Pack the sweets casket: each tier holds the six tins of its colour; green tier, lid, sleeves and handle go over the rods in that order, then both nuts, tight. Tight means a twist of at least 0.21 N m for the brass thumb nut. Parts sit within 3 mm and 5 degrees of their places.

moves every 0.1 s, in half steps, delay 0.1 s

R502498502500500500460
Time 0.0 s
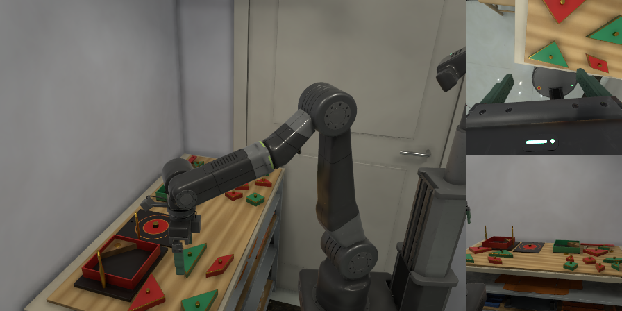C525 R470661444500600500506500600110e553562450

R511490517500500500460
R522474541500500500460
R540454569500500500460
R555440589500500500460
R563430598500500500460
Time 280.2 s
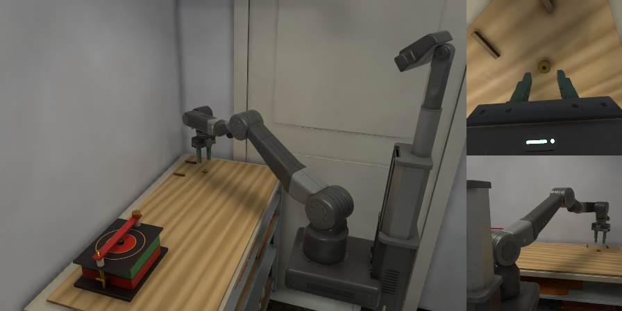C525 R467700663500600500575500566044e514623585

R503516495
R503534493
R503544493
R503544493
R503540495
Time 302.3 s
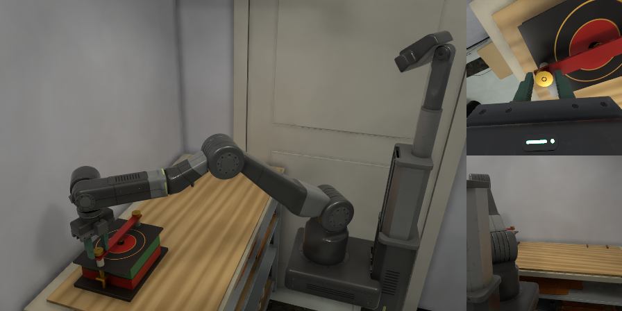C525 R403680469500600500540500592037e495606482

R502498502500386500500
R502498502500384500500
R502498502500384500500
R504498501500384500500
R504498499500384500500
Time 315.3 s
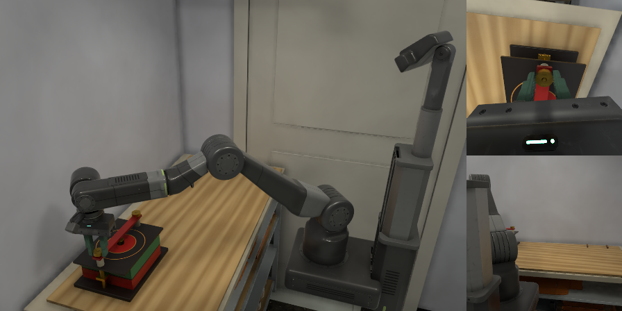C525 R403680469500600500406500534029e494607482

R502498502500612500500
R502498502500612500500
R502498502500612500500
R502498502500612502500
R502498502500612502500
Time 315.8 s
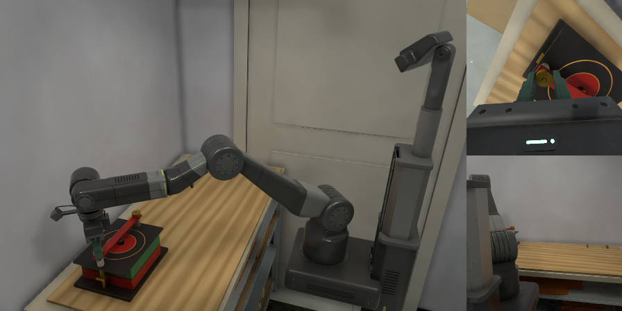C525 R403680469500600500484500599029e494607482

R502498502500612500500
R502498502500612500500
R502498502500612500500
R502496502500610500490
R502496502500594502500
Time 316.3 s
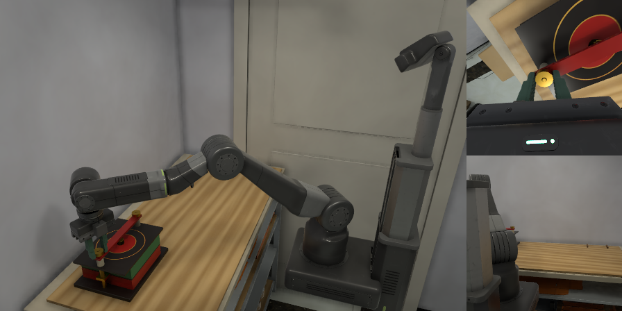C525 R403680469500600500578500562030e494607482

R502498500500578502500
R504498499500570500490
R502498500500568500490
R502498500500568500490
R502498500498568500500
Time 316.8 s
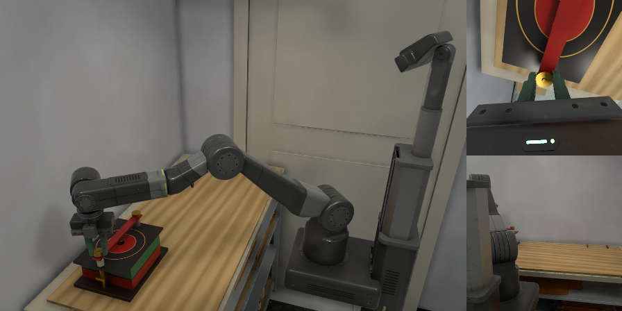C525 R403680470500600501600500494027e494607482

R502498500498570500500
R502498500500566500500
R502498500500542500500
hold
hold
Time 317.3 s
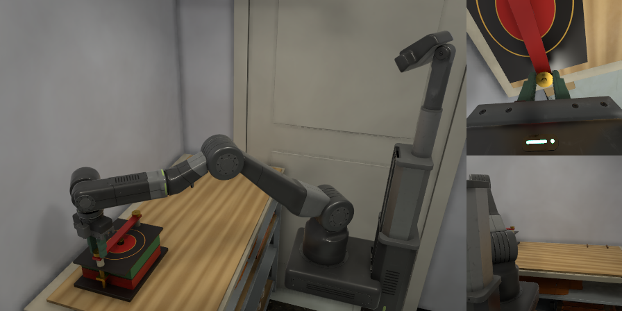C525 R404680469500600500585500448027e494607482

R502498500498526500500
R502496500498546502500
R502496500500554502500
R502496500500552500500
R502496502500534500490
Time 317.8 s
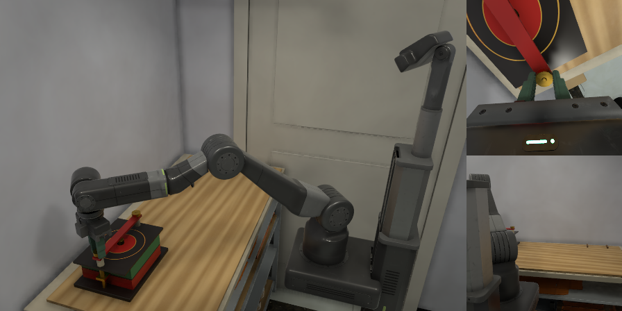C525 R403680469500600500565500424029e494607482

R502498502500514500490
R502498502500504500490
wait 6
R502498502500502500519
hold
hold
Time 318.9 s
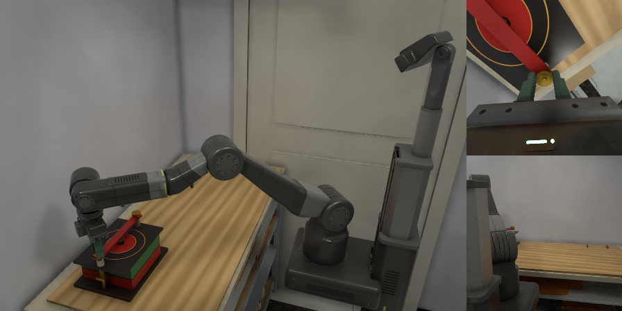C525 R403680469500600500558500418029e494607482

hold
hold
hold
R504484501498498500500
R505464503498494500500
R505454509500474502496
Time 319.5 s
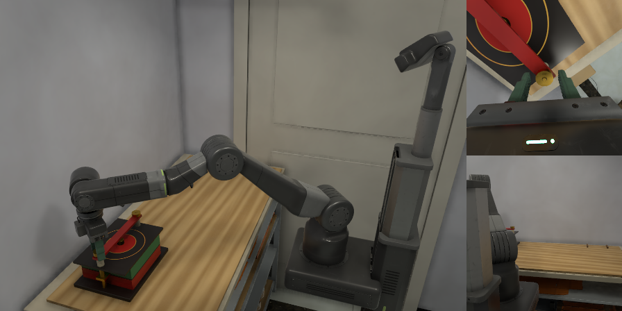C525 R403678469500600500558500419048e495606482

R509458519500444502500
R512466527500420500500
R513472531500408500506
R513474531500406500500
R512476529502410500500
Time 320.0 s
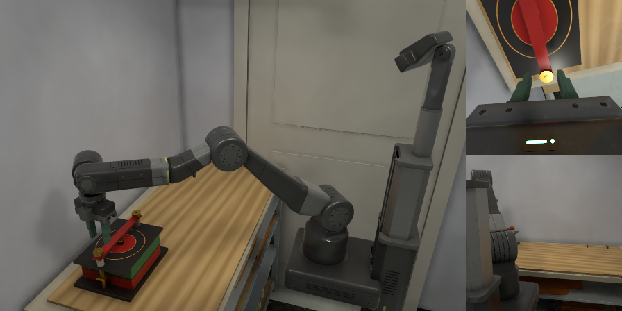C525 R405669475500600500596500471044e498600486

R512478529502414500500
R512482529500416500500
R510482529500416500500
R512484527500416500500
R512488527500416500500
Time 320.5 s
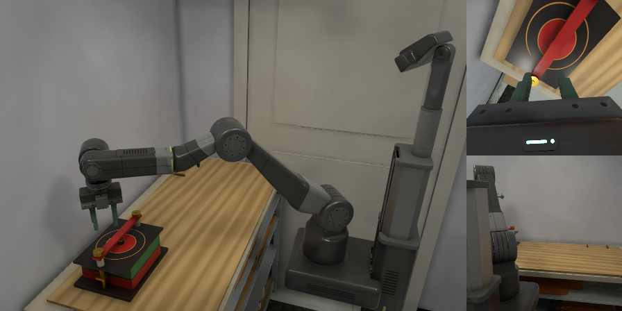C525 R408664483500600500586500550044e501596490

R510488529500416500500
R512490529500416500500
R512494527500416500500
R512494527500416500500
R512494529502416500500
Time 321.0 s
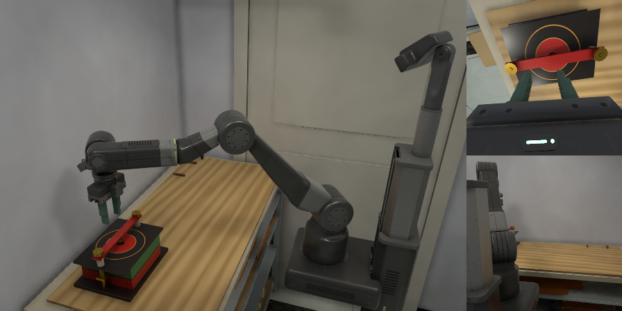C525 R410662490500600500524501597044e503592494

R512496529502416500500
R512498527500416500500
R510500527500416500500
R510500529500416500500
R512502529500416500500
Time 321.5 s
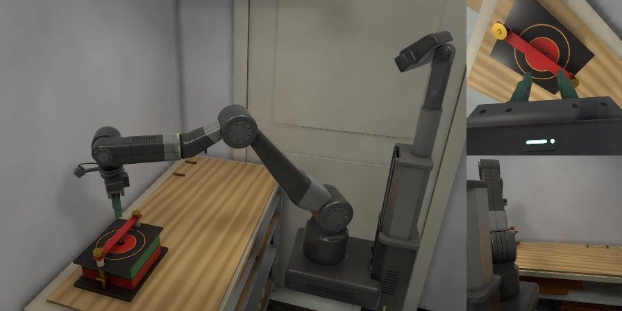C525 R413662497500600500446500584044e505590497

R512504527500416502500
R512506527500416502500
R512508529500416500500
R510510529500416500500
R510512527500416500500
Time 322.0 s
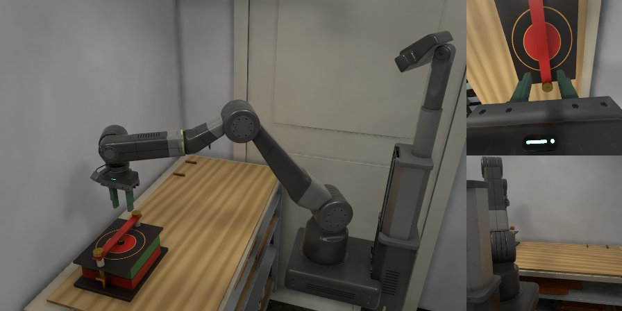C525 R415664505500600500402500520044e507588501

R512514527502416500500
R512518529500416500500
R512520527500416502500
R512520527500416502500
R512520527500416500500
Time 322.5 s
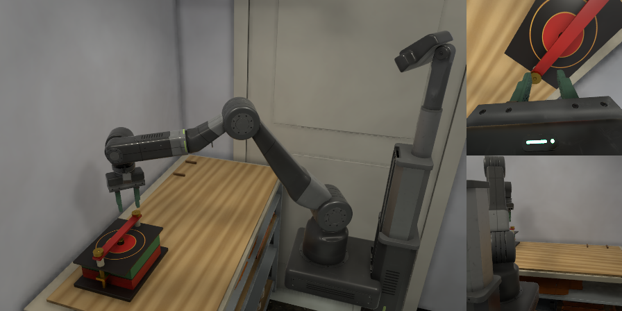C525 R418669512500600500418500443044e507586504

R510522529500416500500
R510522525500424500500
R509516521500438500500
R506510513500458502500
R503502506500482502500
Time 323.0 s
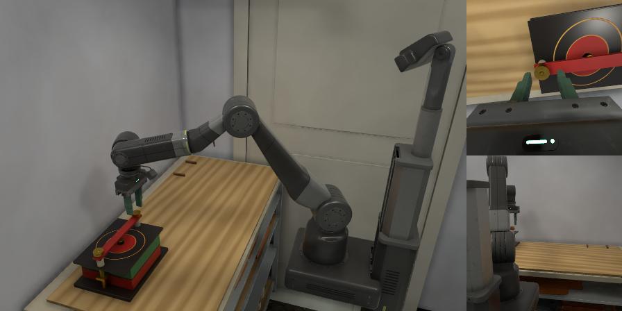C525 R420675519500600500472500404044e507587507

R504498501500496500500
hold
hold
R502508500
R502518500500500500480
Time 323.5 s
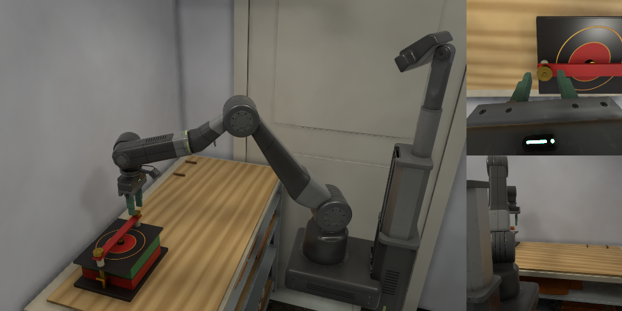C525 R420676519500600500477500403044e507587507

R502520500
R504518499500508500500
R504510499500546500500
R502502500500586500500
R502498502500604500500
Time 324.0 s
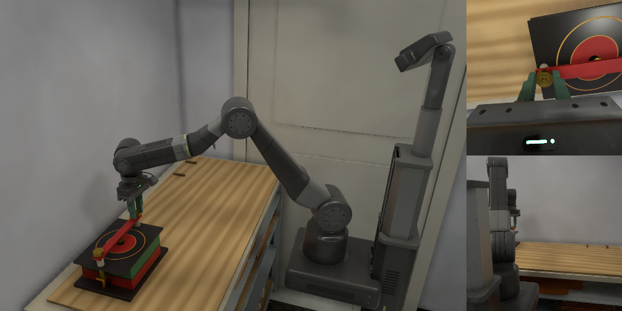C525 R420680518500600500446500416028e506588507

R502498502500608500500
R502498502500610500500
R502498502500610500500
R502498502500608500500
R502498502500608500500
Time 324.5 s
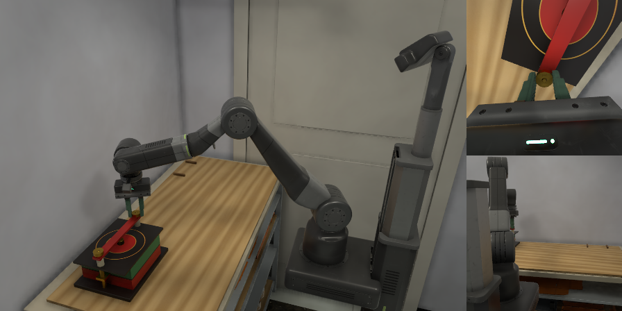C525 R420680518500600500400500504028e506588507

R505498503500610500500
R505498503500610500500
R505498503500608500500
R504498501500608500500
R506498501500610500500
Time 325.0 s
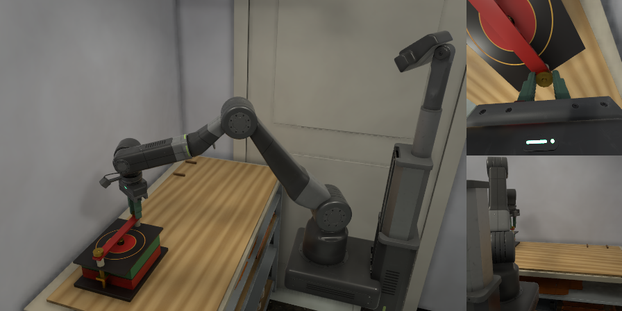C525 R420680519499600500452499588028e506588506

R506498501498610500500
R504498499498610500500
R502498502500610498500
R500498502500610500500
R500498502500610500500
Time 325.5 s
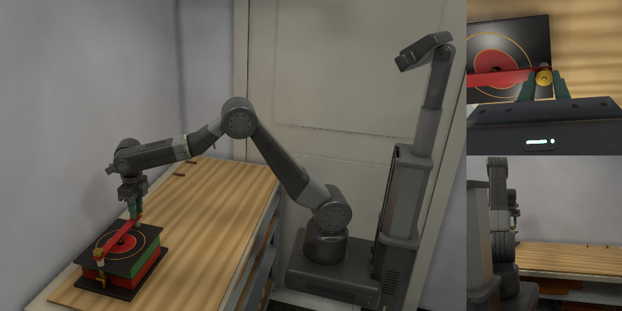C525 R420680519500600500551500586029e506588507

R502498502498610500500
R502498502500608500490
R504498499500592500490
R504498501500576500490
R502498502500570502490
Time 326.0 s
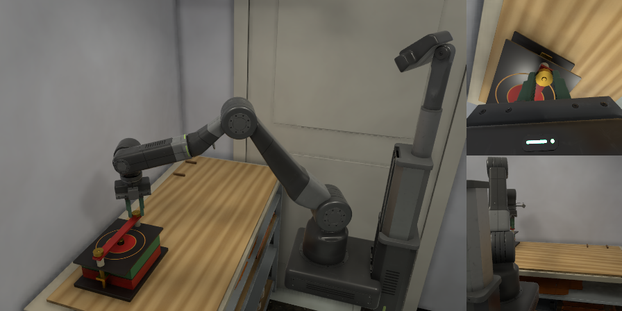C525 R420680519500600500599500513028e506588507

R504498501500570500490
R504498499500572500490
R504498501500572500490
R504498501500570500490
R504498501500566500500
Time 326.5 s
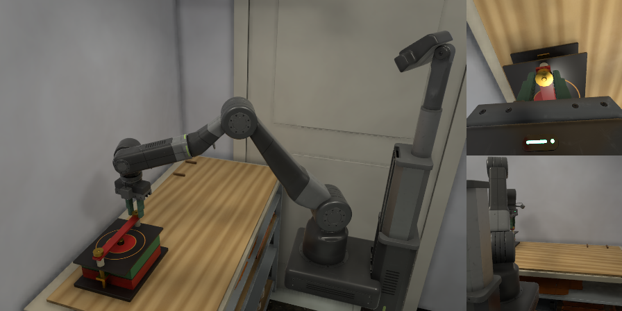C525 R420680519500600500586500449029e506588507

R504498499500540500500
hold
R502498500500504500490
hold
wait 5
R502498500498524500500
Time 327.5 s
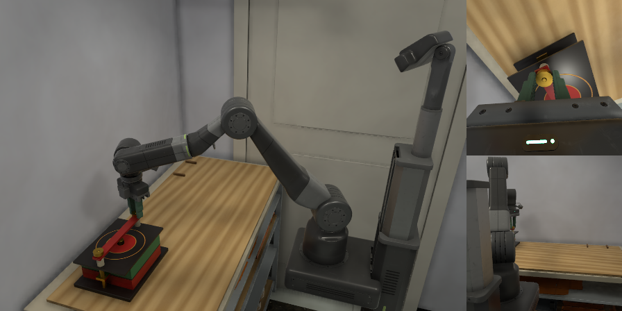C525 R420680519500600500576500435027e506588507

R502498500498546500500
R502498500500554500500
R504498499500550500500
R504498499500532500500
hold
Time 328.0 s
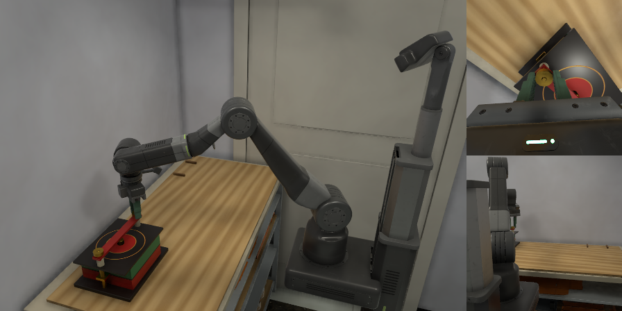C525 R420680519500600500547500412029e506588507

hold
R502498500500500500519
hold
hold
hold
hold
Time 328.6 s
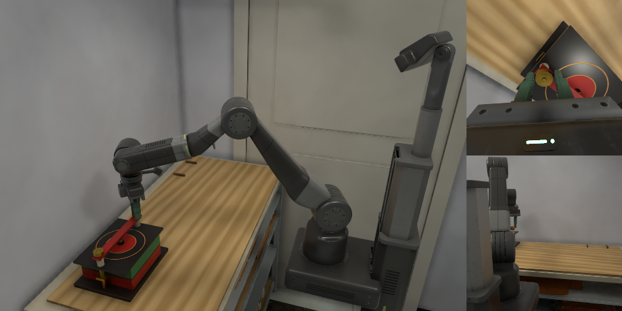C525 R420680519500600500545500411048e506588506

hold
R504494501
R504468501
R506436499500496500522
R517410489500482500500
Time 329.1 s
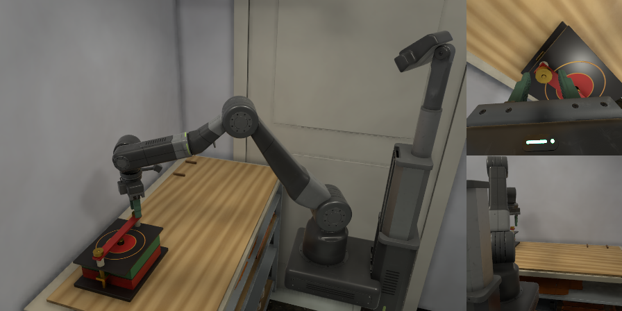C525 R420673518500600500546500411048e508586507

R529398478500464500500
R544398467500446500500
R555410460500432500500
R560438455500426500500
R562466455500424500500
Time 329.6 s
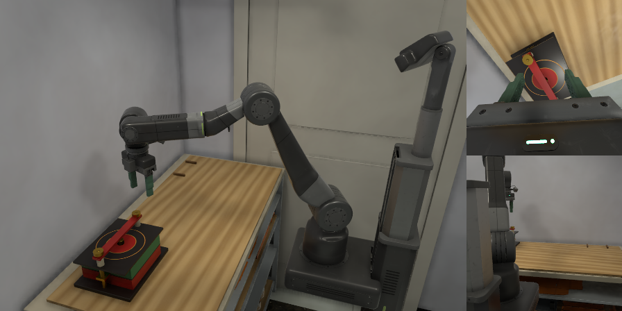C525 R432649509499600500585501447070e524574503

R560488455500422500500
R558496455500424500500
R551498462500436498500
R540498472500452498500
R522498485500474500500
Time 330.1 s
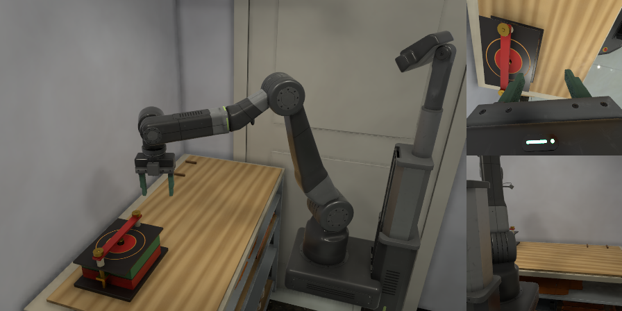C525 R446648498500600500600500508070e536568501

hold
hold
hold
hold
hold
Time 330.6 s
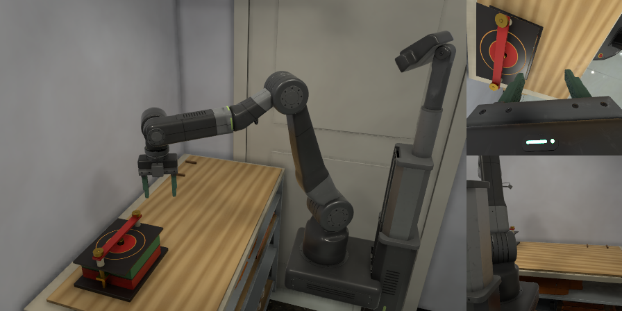C525 R447648497500600500599500511070e537568501

hold
hold
hold
hold
hold
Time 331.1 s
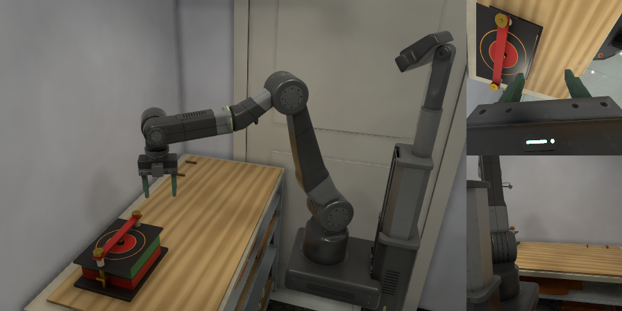C525 R447648497500600500599500511070e537568501

done
